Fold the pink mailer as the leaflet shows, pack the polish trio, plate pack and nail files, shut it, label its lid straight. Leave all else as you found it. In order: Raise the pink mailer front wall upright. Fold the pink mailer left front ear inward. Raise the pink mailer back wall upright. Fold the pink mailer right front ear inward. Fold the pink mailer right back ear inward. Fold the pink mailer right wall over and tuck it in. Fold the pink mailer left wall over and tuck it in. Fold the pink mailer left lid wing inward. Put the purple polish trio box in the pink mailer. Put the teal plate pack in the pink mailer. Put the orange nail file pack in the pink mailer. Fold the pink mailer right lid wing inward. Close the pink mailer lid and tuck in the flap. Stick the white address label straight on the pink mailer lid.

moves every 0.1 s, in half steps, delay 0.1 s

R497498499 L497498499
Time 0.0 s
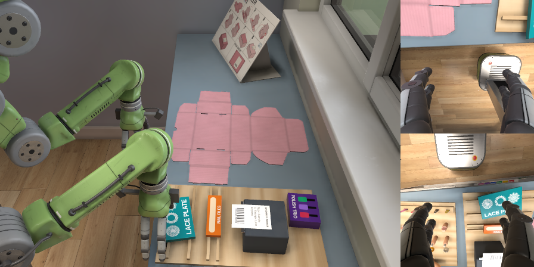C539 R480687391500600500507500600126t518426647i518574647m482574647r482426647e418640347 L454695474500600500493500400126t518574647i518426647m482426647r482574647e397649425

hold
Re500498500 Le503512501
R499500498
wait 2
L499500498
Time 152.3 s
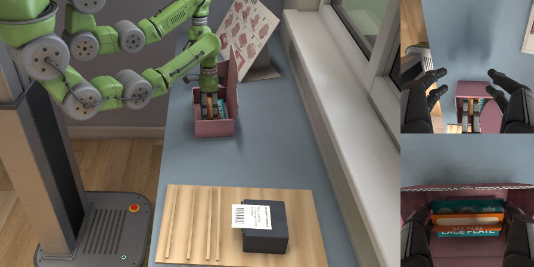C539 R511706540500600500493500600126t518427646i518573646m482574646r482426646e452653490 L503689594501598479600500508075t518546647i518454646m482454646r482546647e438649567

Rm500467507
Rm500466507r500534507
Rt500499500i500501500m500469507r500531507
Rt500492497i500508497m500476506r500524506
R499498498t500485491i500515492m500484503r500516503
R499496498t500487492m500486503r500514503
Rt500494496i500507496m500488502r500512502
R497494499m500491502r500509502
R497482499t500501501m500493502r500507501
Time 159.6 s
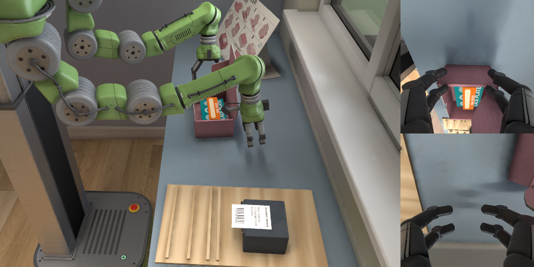C539 R546697487514599501493500600046t518469631i518531631m482531631r482469631e465649467 L511698571502596471600500507075t518546647i518454646m482454646r482545646e441656562

R470502517
R454502516
R444500514 Lm500502502
R442502522
R445502533 Lr500511501
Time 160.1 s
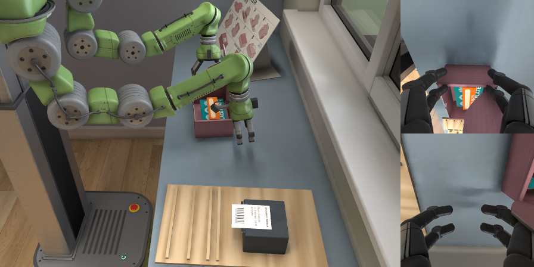C539 R537697490515599501493500600045t518469631i518531631m482531631r482469631e457653467 L511698571502596471600500507075t518546647i518454646m482454646r482545646e441656562

R443502543
R443500548
R452502552
R466502554 Lr500511501
R491502554 Lr500511501
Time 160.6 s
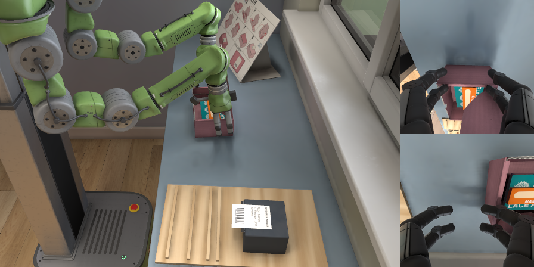C539 R521697501515599501493500600046t518469631i518531631m482529631r482469631e446657469 L511698571502596471600500507075t518546647i518454646m482455647r482546646e441656562

R514502551m500502500
R533502544
R539502534m500502500 Lm500500502
R530502521
R512502505
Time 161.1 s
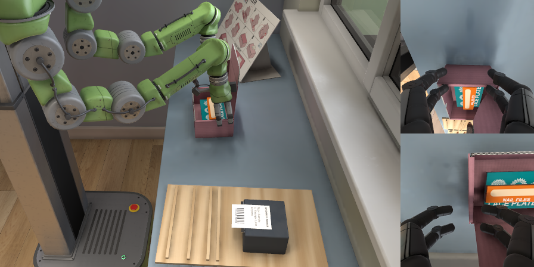C539 R524697513514599501493500600046t518469631i518531631m482530630r482469631e451655476 L511698571502596471600500507075t518546647i518454646m482455647r482546647e441656562

R475502477
R444500449 Lr500512500
R443502423 Lm500501501
R461496412498496501500
R495464440496474500500m500499500 Lm500500501
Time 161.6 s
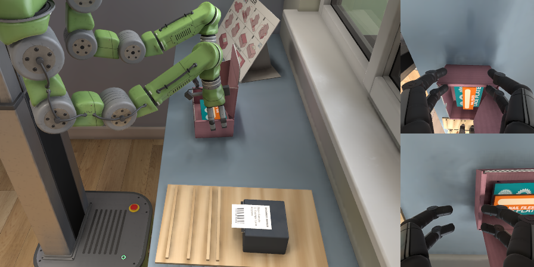C539 R517696504515599502493500600046t518469631i518531631m482532631r482469631e443659470 L511698571502596471600500507075t518546647i518454646m482455647r482546647e441656563

R524428477490450498500
R538410497487440495500
R540410500487438495500 Lr500508501
R539410499489438496500
R538412501489438496500 Lr500507501
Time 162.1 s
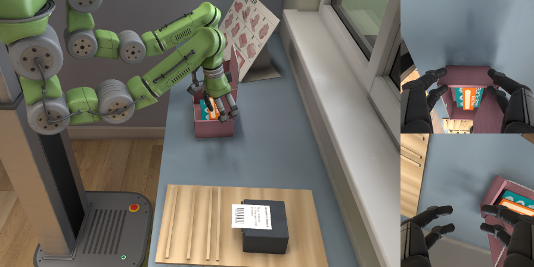C539 R521678496518598501452508587046t518469631i518531631m482531631r482469631e446647468 L511698572502596471600500506075t518546647i518454646m482454646r482548646e441656563

R546416511489438496500
R553422526488438497500 Lr500506501
R563432547488438499500
R572444570488438499500e564416544 Lr500505502e496516495
R573458585491444500500e568426553 L496528495e496518495
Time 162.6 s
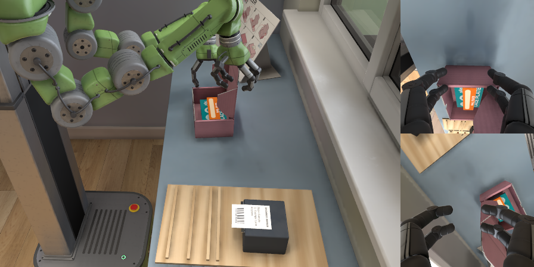C539 R534656502519598501412516544046t518469631i518531631m482531631r482469631e459626474 L511698572502596471600500506075t518545647i518454646m482454646r482549646e441656562

R570468593491450500500e538470533 Le496512495
R554482605492458497500 Lr500505501
R536496623494468496500
R515508631499478494500
R502518628500484491500 Lm500502502r500504501
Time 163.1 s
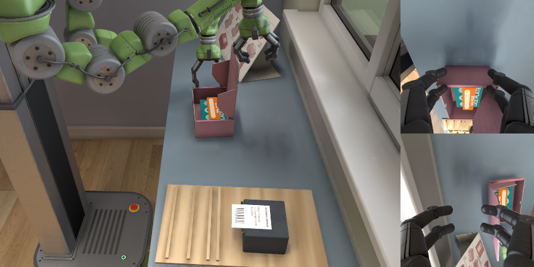C539 R550648528518598500402518501046t518469631i518531631m482531631r482469631e475608491 L511698572503596471600499507075t518545647i518454646m482453646r482547647e440656562

R498516597500490491500 Lm500503502
R499510547
R502508513 Lr500504501
Lr500503500
Lm500503501
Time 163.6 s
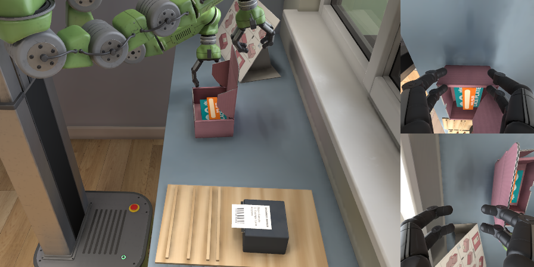C539 R550650548522598501403522493046t518469631i518531631m482531631r482469631e475602502 L511698572502596471600500506075t518545647i518454646m482453647r482547647e441656562

hold
hold
Lm500504502r500502501
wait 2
Lm500505502
R501500497 Lr500501502
hold
Lr500500502
R499502498
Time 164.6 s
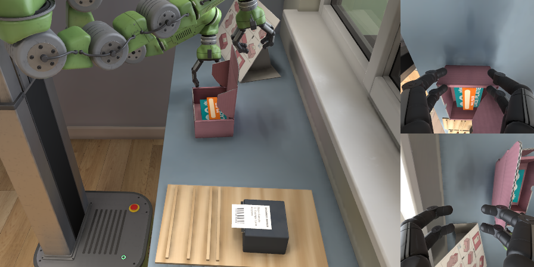C539 R550650548523597501403523493046t518469631i518531631m482531631r482469631e475603502 L511698572502596471600500506075t518545647i518454646m482453647r482547646e441656563

Lm500506501
R497502499
R476500496501500497500 Lr500500501
R452500492501502493500
R427504491500502491500
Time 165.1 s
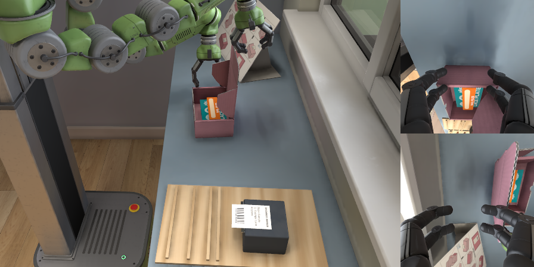C539 R548650548523597502403523493046t518469631i518531631m482531631r482469631e473607501 L511698572502596471600500506075t518545647i518454646m482452646r482547646e441656562

R410506493501500488500 Lm500507502r500499502
R410512493501500479500
R419518493500500469500 Lm500508502
R428528495499500462500 Lr500498501
R436542496501502457500m500502501 Lm500507501
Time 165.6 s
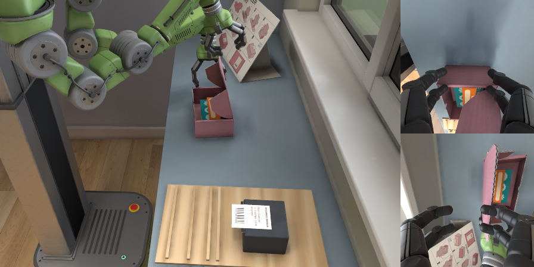C539 R526651546541591504409541494044t518469631i518530630m482530630r482469631e452630496 L511698572502596471600500506075t518545647i518454646m482453647r482548647e441656563

R448558494501502462500i500503502 Lr500496501
R462572496499500471500i500504503
R479578497500500482500i500505504m500504503 Lr500494501
R484578499 Lm500505501r500493501
R486576498500502500500m500503502
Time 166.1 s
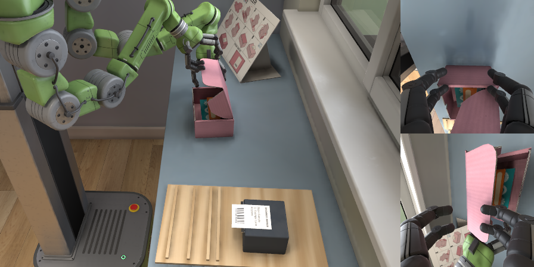C539 R512663545566575505425566495045t518469631i518530630m482530630r482469631e433653487 L511698572502596471600500506075t518545647i518454646m482454646r482549647e441656562

R486574498498500505500m500502501 Lr500494501
R488570499497500512500 Lr500494501
R493568499498500519500m500501500 Lr500493501
R497562499498500523500i500502500
R502570499496500529500i500499499m500499499 Lr500492501
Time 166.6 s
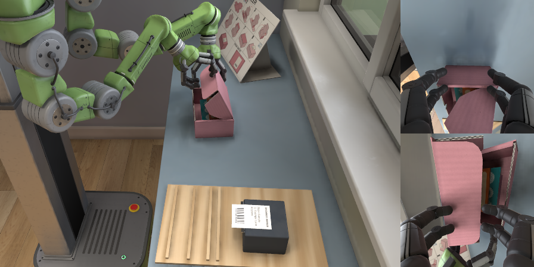C539 R508679545561579504421561496048t518469629i518533632m482533632r482469629e430659483 L511698572502596471600500506075t518545647i518454646m482454646r482549646e441656562

R507542501500500522500i500498498 Lr500491501
Rt500501501i500498500m500498500r500502500 Lm500506502r500491501
Rt500504499i500493498m500493498r500507498 Lr500491502
Rt500507498i500490497m500489496r500511496
Rt500501500i500499500m500499500r500500501 Lm500508502
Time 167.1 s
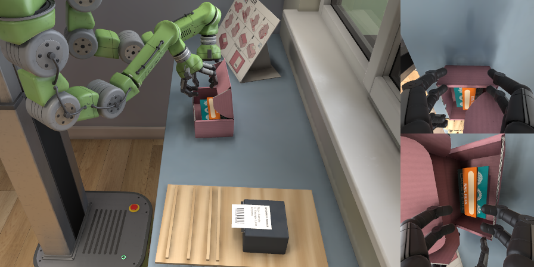C539 R507689545549587503413549495045t518469631i518530631m482530631r482471630e433659484 L511698572502596471600500506075t518545647i518454646m482453646r482547646e441656562

Rt500497501i500504501m500505501r500495502 Lr500491501
Rt500495502 Lr500490501
Rt500496501
hold
Rt500498500 Lm500509501
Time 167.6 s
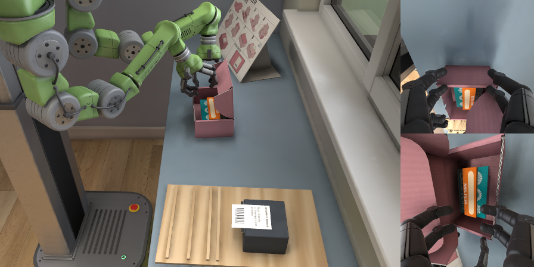C539 R507689545549587503413549495045t518469631i518530631m482531630r482470631e433659484 L511698572502596471600500506075t518545647i518454646m482453647r482547647e441656563

hold
Lr500490500
R499494498500500504500 Lr500489500
R483470497500500513500t500501500 Lm500510501
R474444497497500521500
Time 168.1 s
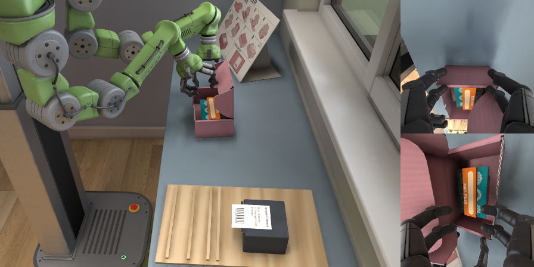C539 R507688545548588503412548495047t518467631i518530631m482531630r482470631e433658485 L511698572502596471600500507075t518545647i518454646m482453647r482547646e441656563

R479428499498500528500
R491422500499500530500 Lr500489501
R504420500498500532500
R521424501498500532500 Lm500511501r500488501
R542440504498500532500
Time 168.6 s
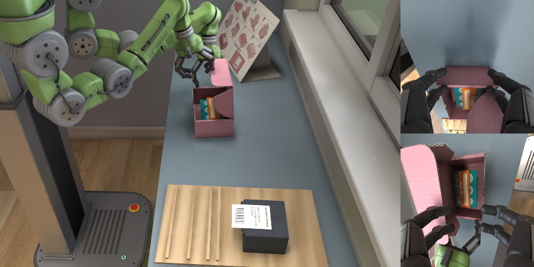C539 R502670544526597502404526494046t518469631i518530631m482531630r482470631e441641490 L511698572502596471600500507075t518545647i518454646m482453646r482547646e441656563

R560460504499498530500
R572480502499498525500
R566494503500500518500
R538498501 Lm500512501r500488501
Re508484498 Lr500488501
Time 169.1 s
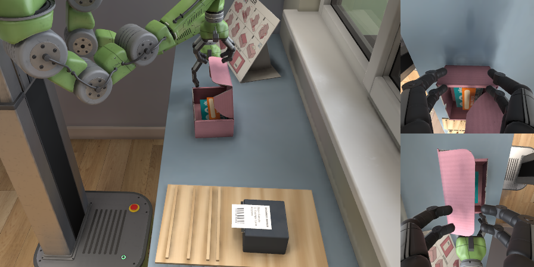C539 R517660545500600500400500494046t518469631i518530631m482531630r482470631e461620497 L512698572502596471600500507075t518545647i518454646m482452646r482546646e441656562

Lm500514501
hold
R502502499500500500500 Lm500514501
hold
hold
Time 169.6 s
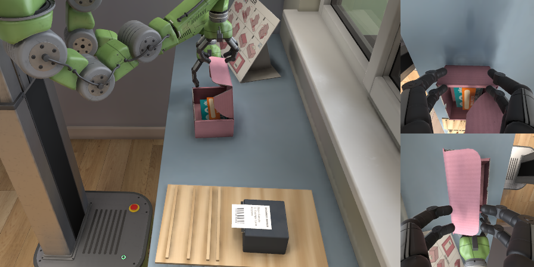C539 R518660545500600500400500494046t518469631i518530631m482531630r482470631e462619497 L511698572502596471600500507075t518545647i518454646m482452646r482547646e441656562

Lm500515501
R509502500499500503500
R527510500499500512500
R540518500500500518500 Lm500515501r500487501
R536528500500500518500
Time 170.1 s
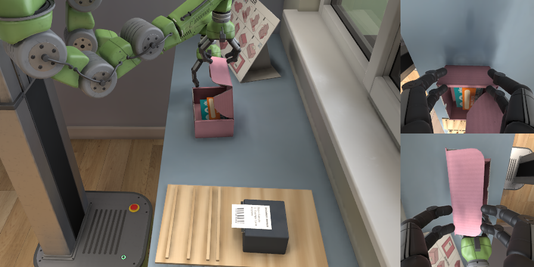C539 R520661545496600499400496494046t518469631i518530631m482531630r482470631e465617498 L511698572502596471600500507075t518545647i518454646m482453647r482547647e441656562

R522536500500500513500
R506538499501500506500 Lm500516501
R495538498 Lm500517500
R486534498501500497500
R483526497501500493500 Lm500517500r500487500
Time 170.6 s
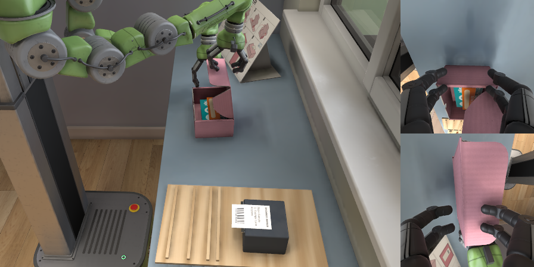C539 R524670545486599499401486494046t518469631i518531631m482531630r482470631e472616500 L511698572502596471600500507075t518545647i518454646m482452647r482546647e441656563

R479520497502500486500
R475516499501500479500 Lm500517500
R475516499501500479500
R477514498502500481500i500501501
R481514498501500484500 Lm500517500
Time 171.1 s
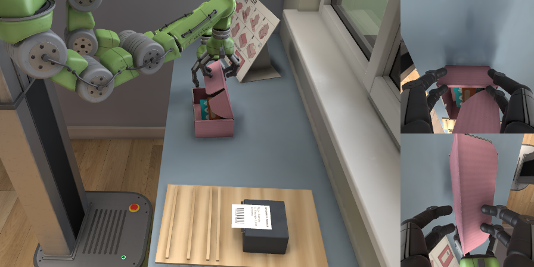C539 R519675545500600500400500494046t518469631i518531630m482531630r482470631e462630497 L511698572502596471600500507075t518545647i518454646m482453646r482547646e441656563

R483514497501500484500
R486514498501500484500e465530488 Le493518495
R488512497500500487500 Lm500517500
R493508499
Rt500501500
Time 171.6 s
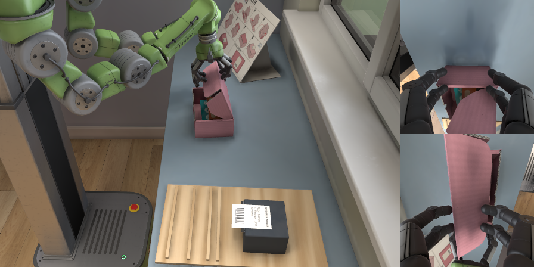C539 R515678545515599501401515494046t518468631i518531631m482531630r482469631e452639494 L511698572502596471600500507075t518545647i518454646m482454646r482546646e441656563

hold
Lr500486501
Rr500500499
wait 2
R499504498501500497500
R496506497500500496500
R493508499501500493500
